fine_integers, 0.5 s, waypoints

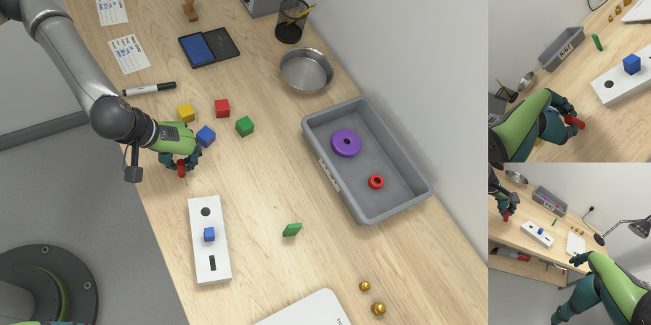R 513 0 236, 0 0 -100, 90 43 0, 96, tips 15 -12 123, 24 105 124, 6 106 125, -10 40 66, -21 39 60. L 556 388 54, 0 0 -100, -87 -50 0, 12, tips 15 -32 124, 24 -59 126, 6 -59 125, -10 -40 61, -21 -39 55. Camera 720 47 814, -4 46 -89, 96 26 10
51275,2,23557,-16722,-26592,3,9600,1504,-1229,12298,2368,10536,12435,605,10630,12534,-998,3973,6599,-2139,3885,5967,55627,38844,5367,-27169,15715,8,1180,1484,-3241,12439,2426,-5943,12577,607,-5900,12474,-969,-4021,6072,-2066,-3916,5492

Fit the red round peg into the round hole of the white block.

51279,-2,23567,-16723,-26596,0,9600,1492,-1200,12307,2375,10542,12433,543,10631,12533,-1008,3989,6671,-2062,3904,5950,57890,36726,10961,-26710,17003,-1401,0,1683,-4836,11936,2245,-5089,12292,595,-5252,12194,-965,-4123,5692,-2067,-3924,5294
